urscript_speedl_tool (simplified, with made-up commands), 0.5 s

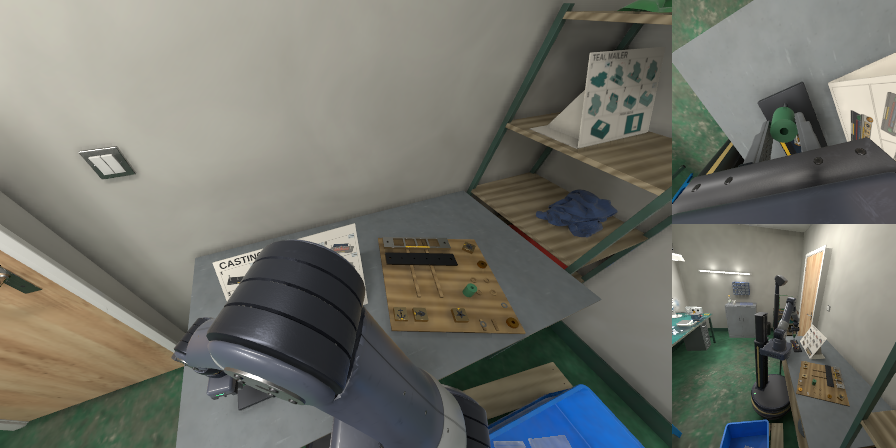R -241 659 127, -2 100 -3, -21 3 98, 33. Base. Head 9 45. Camera 765, 0 71 71, 100 0 0

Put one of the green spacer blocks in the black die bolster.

speedl(in_tool([0.002, -0.002, 0.086, -0.05, -0.04, 0.00]), a=5)
rq_move(255)
set_base([0.000, 0.000, -0.002])
set_head([0.00, 0.00])
